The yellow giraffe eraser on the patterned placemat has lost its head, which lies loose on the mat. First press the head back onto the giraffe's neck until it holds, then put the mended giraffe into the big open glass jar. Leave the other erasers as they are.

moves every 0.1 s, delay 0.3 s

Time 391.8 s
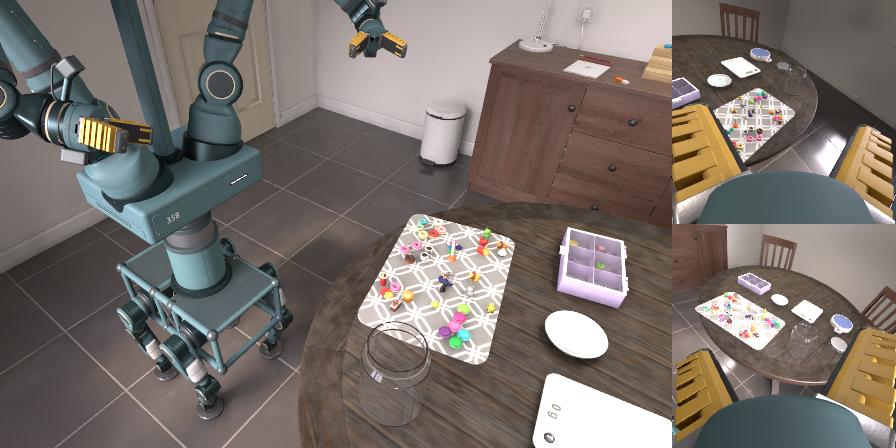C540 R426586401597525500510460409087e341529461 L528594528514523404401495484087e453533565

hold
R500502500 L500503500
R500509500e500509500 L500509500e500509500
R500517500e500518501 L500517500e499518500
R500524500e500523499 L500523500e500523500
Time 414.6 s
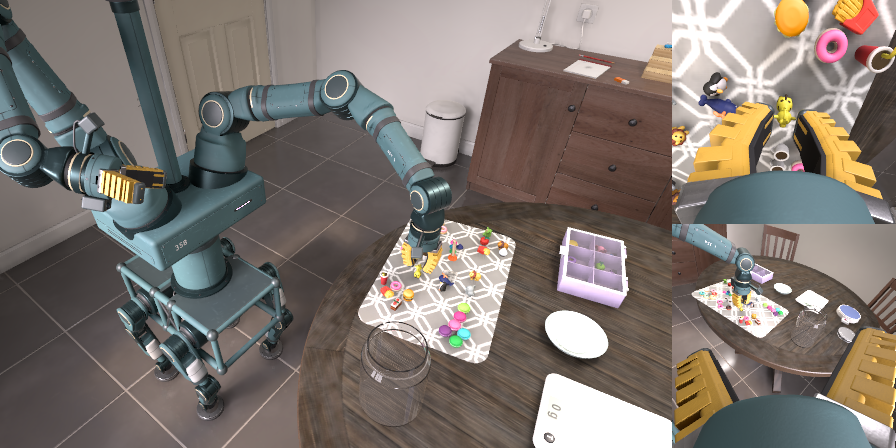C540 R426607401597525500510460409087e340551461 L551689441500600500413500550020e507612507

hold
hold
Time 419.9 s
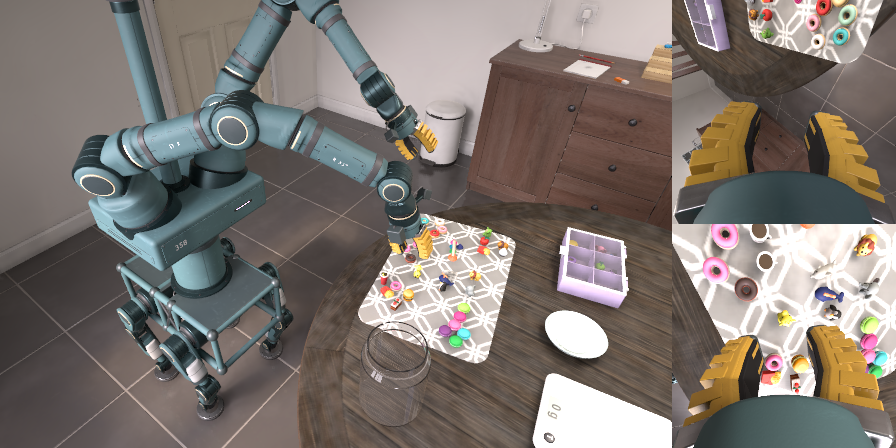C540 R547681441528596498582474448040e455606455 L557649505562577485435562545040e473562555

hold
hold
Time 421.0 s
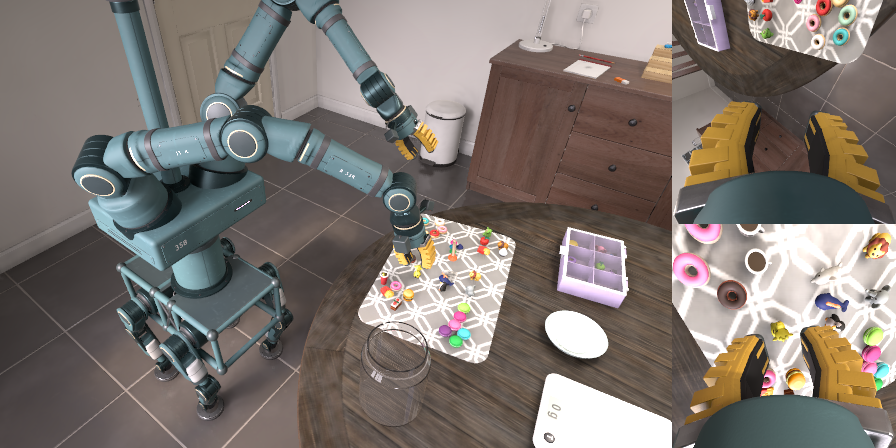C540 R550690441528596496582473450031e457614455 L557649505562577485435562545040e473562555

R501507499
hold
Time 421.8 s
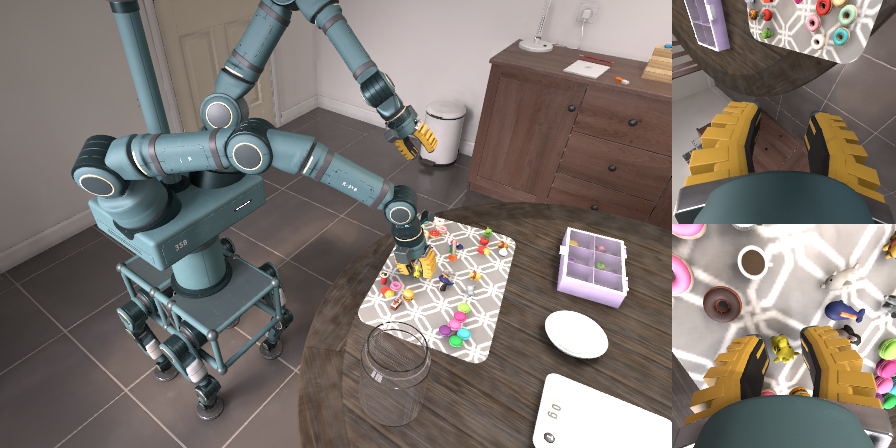C540 R551695441529596496582473450031e458618455 L557649505562577485435562545040e473562555

hold
hold
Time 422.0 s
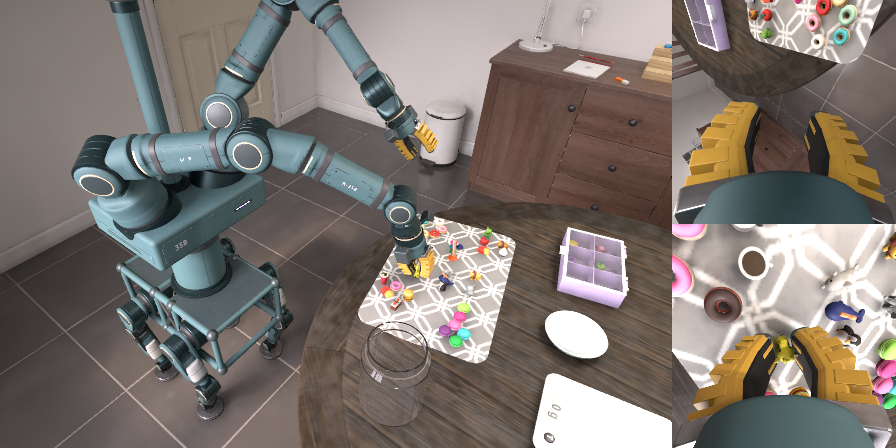C540 R551695441529595496582472450006e458618455 L557649505562577485435562545040e473562555

hold
hold
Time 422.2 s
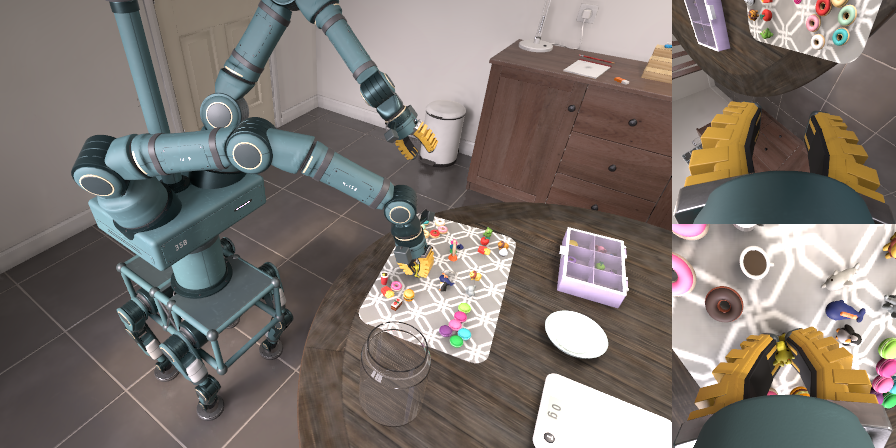C540 R551695441529596496582473450006e458618455 L557649505562577485435562545040e473562555

hold
R500497500
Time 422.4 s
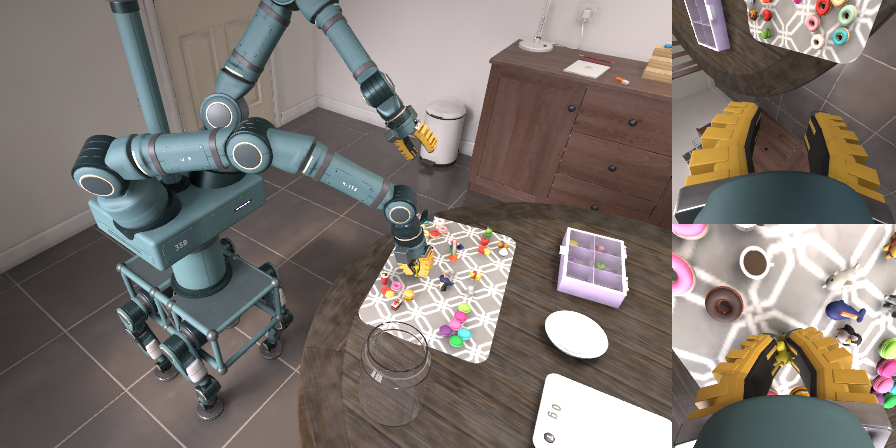C540 R551695441529596496582473450006e458618455 L557649505562577485435562545040e473562555

R500494500
R500493500
R500494500
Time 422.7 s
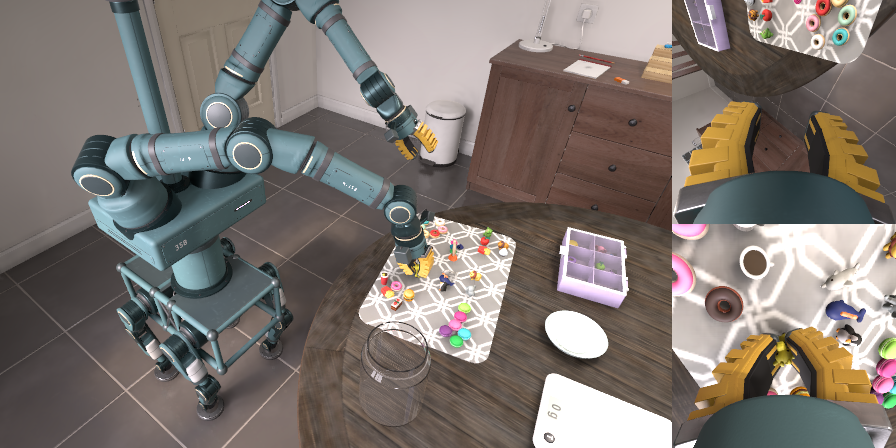C540 R551695441529596496582473450006e458618455 L557649505562577485435562545040e473562555

R500491499
R500487499
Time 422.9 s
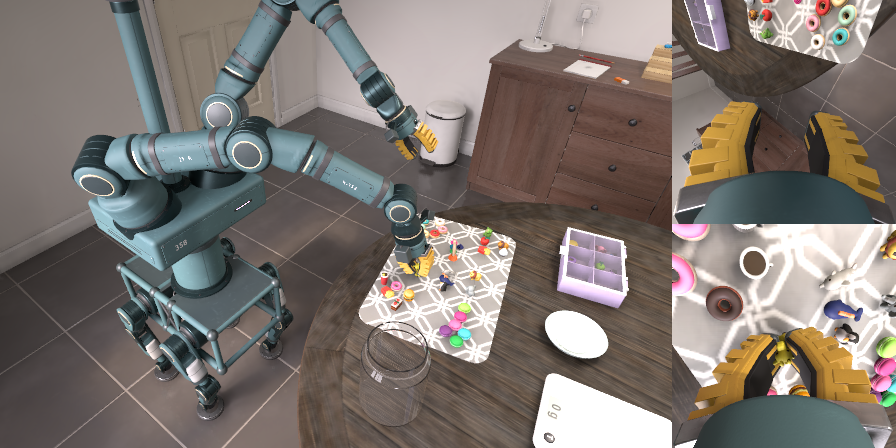C540 R551693441529595496582472450006e458617455 L557649505562577485435562545040e473562555

R499481498499500498500
R499476497497499495500
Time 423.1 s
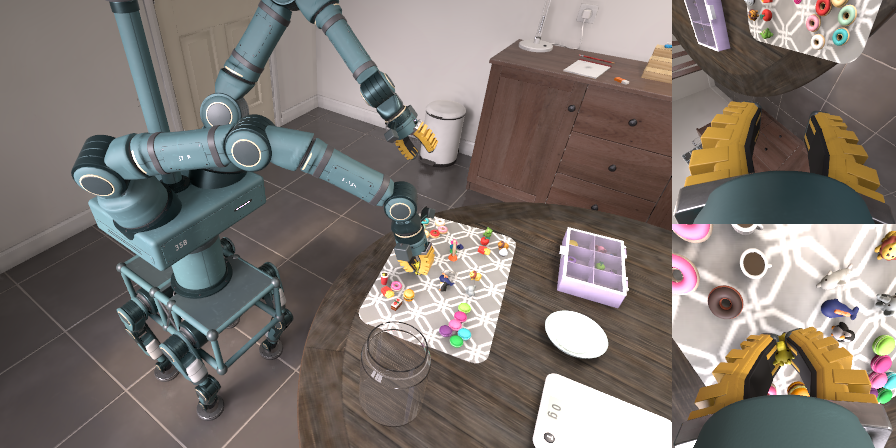C540 R551692441529595496582472450006e458616455 L557649505562577485435562545040e473562555

R498471494495496494500
R497468492493493494500
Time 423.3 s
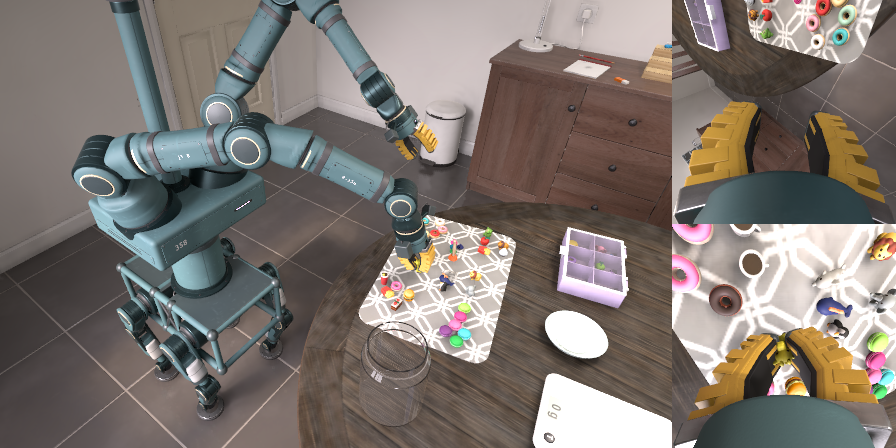C540 R551688440530595495582472450006e457613455 L557649505562577485435562545040e473562555

R496464488491491493500
R495462485488489491500
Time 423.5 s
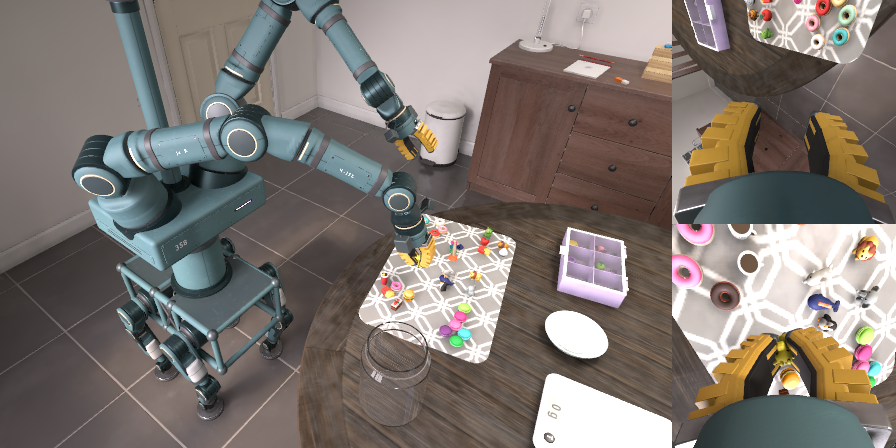C540 R550683439534594493581467452006e455606455 L557649505562577485435562545040e473562555

R494463481485487489500
R493465477483486488500
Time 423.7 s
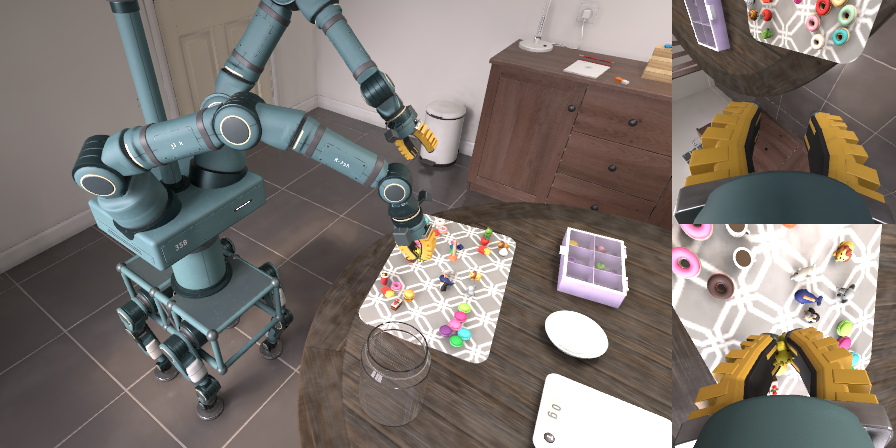C540 R549673436541591489582458461006e452599455 L557649505562577485435561545040e473562555

R492467474482485489500
R491470471481486491500
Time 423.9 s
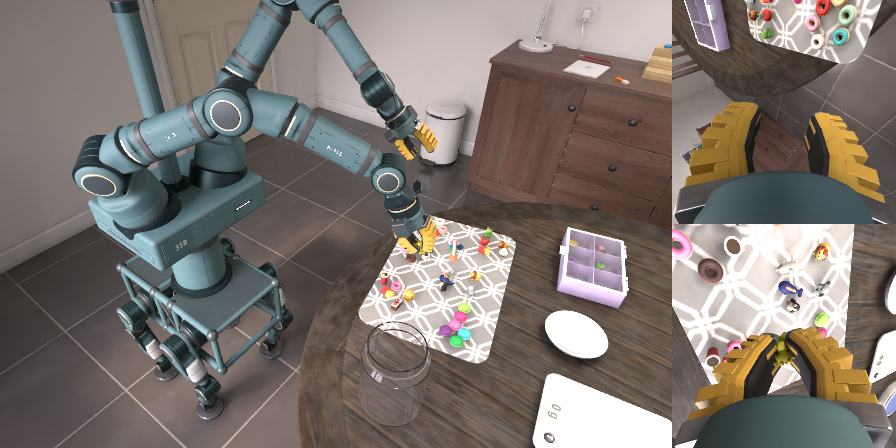C540 R548667434547587485582451470006e448591455 L557649505562577485435562545040e473562555

R490473468482485495500
R489476467483484500500
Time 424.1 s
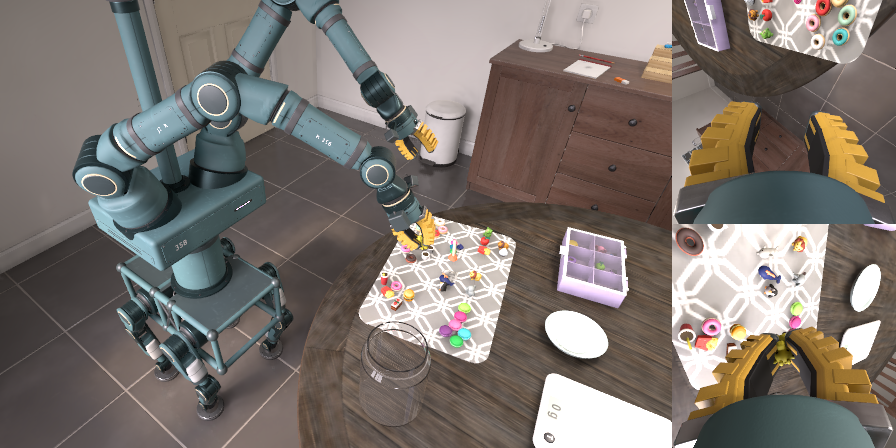C540 R547660429557580480579441486006e443584454 L557649505562577485435561545040e473562555

R489480464484484505500
R489483464485484508500
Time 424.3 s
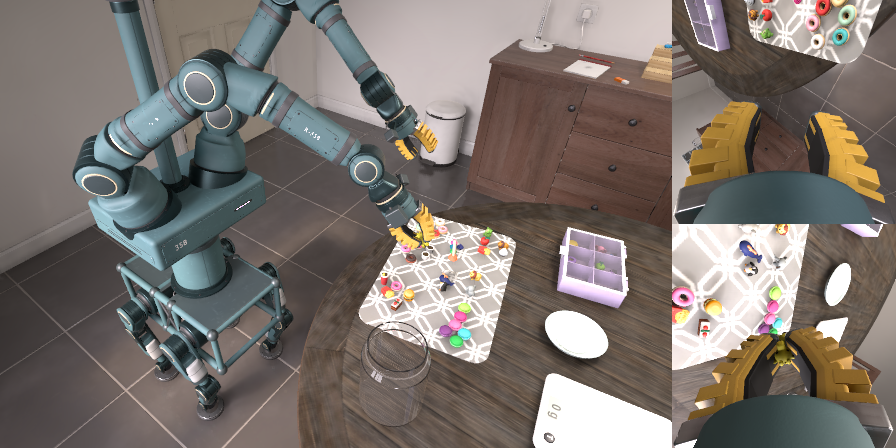C540 R544652420565572475576435509006e439580452 L557649505562577485435562545040e473562555

R488486463487485511500
R487488461488484514500
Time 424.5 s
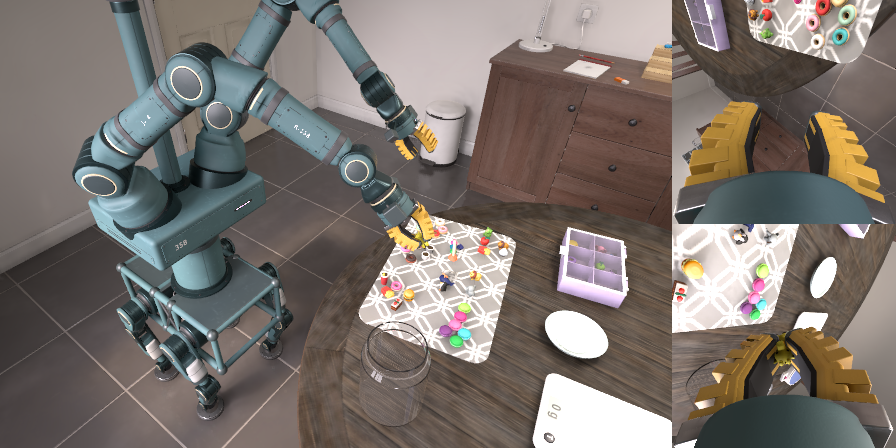C540 R542648415566571475575438522006e436578446 L557649505562577485435562545040e473562555

R487493461489484515500
R487495460490484515500
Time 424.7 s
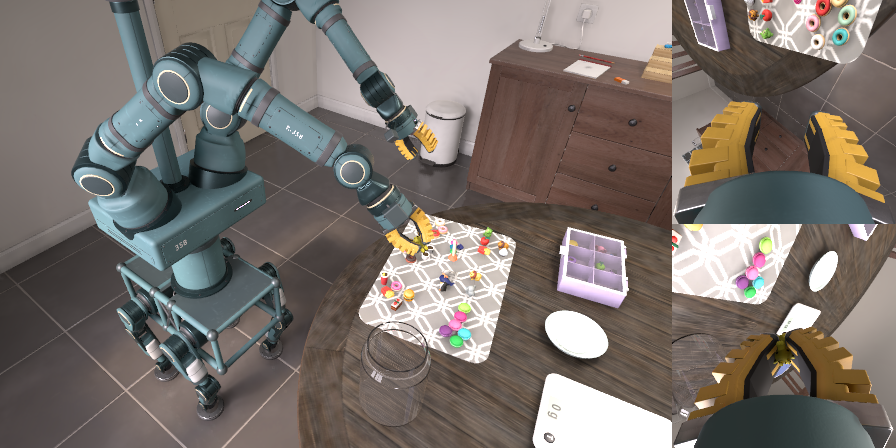C540 R540645407564572474576446537006e433578438 L557649505562577485435562545040e473562555

R486498460491484516500
R486500460492485516500
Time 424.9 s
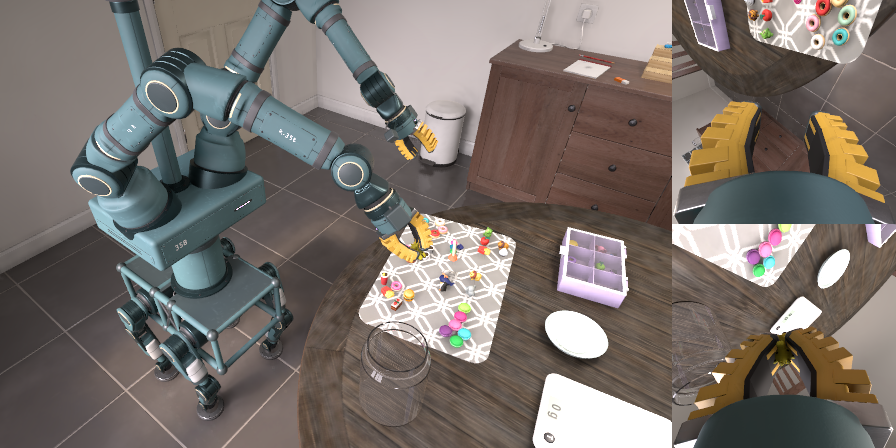C540 R537642398559577475576459550006e431580431 L557649505562577485435562545040e473562555

R488504463494487514500
R489506465495488513500
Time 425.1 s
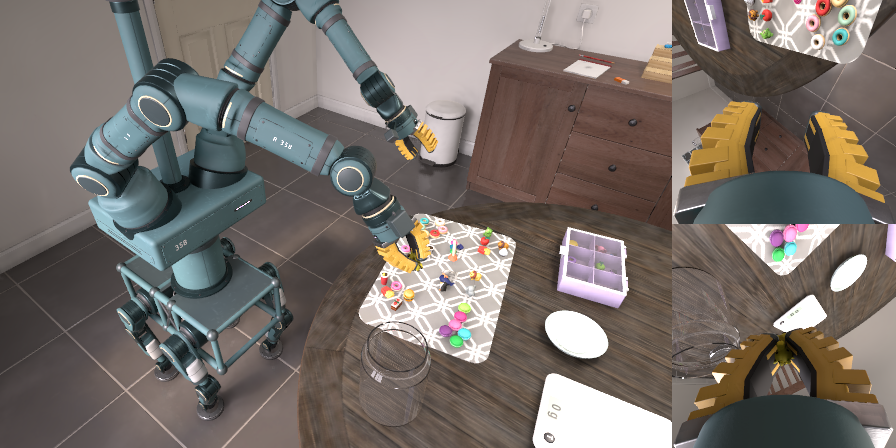C540 R533641387551583476572475565006e431583425 L557649505562577485435562545040e473562555

R490508469496490511500
R491509473497492508500
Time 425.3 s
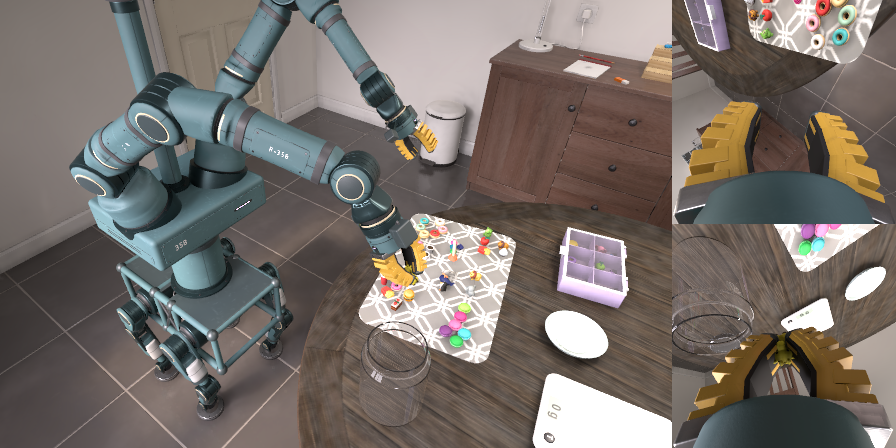C540 R531642379544587477567486573006e432588421 L557649505562577485435562545040e473562555

R492510477498493506500
R494510482498495505500
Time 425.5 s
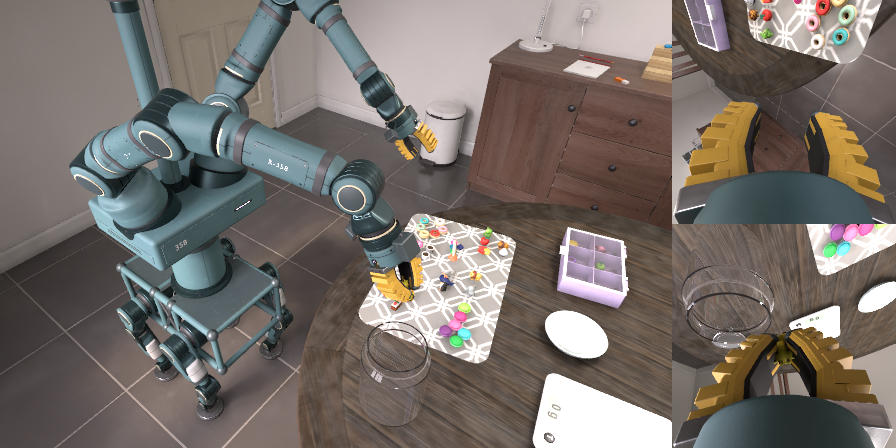C540 R529644372538590477562493578006e433593418 L557649505562577485435562545040e473562555

R496509486
R497508490
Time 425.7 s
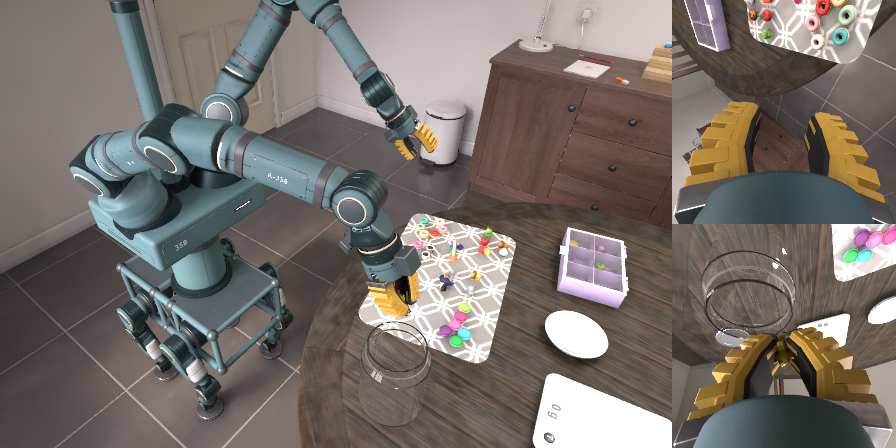C540 R527645367536591478559497581006e434598415 L557649505562577485435562545040e473562555

R497505494500500500500
R499503497
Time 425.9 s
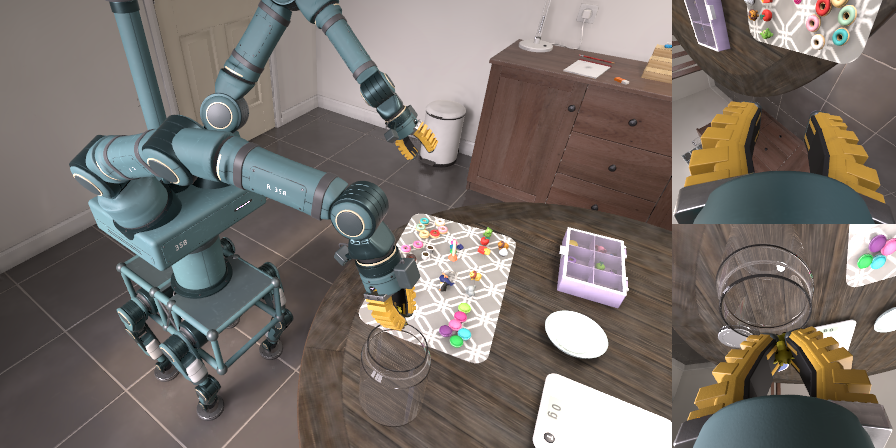C540 R526648363533592478556500583006e435601414 L557649505562577485435562545040e473562555

R500502499
hold
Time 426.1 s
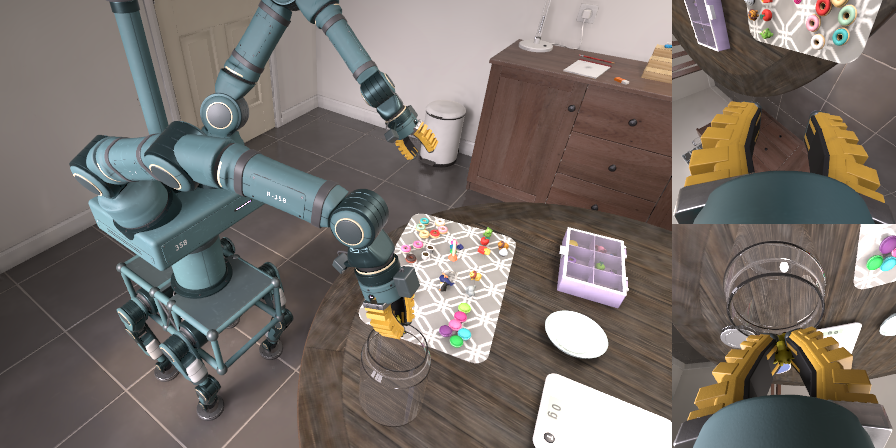C540 R525649362533592478556500583006e435602414 L557649505562577485435562545040e473562555

hold
hold
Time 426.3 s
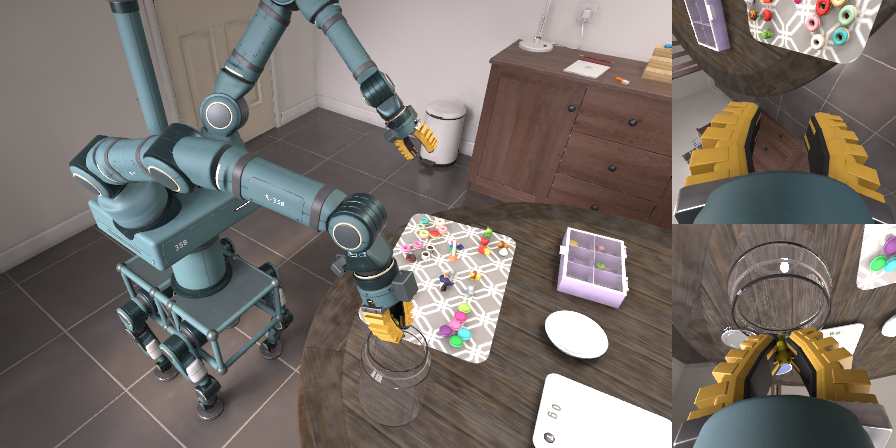C540 R525649361533592478556500583006e435602413 L557649505562577485435562545040e473562555

hold
R502506499
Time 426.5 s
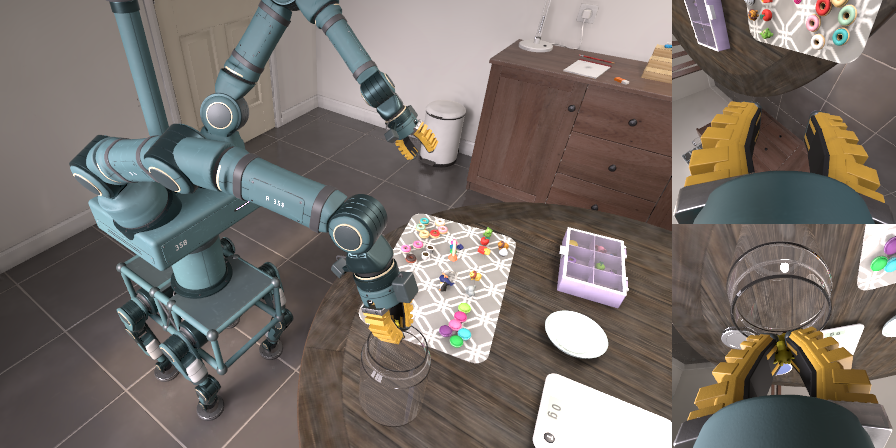C540 R525650361533592478556500583006e435602413 L557649505562577485435562545040e473562555

R504514498
R505525496
R506533495
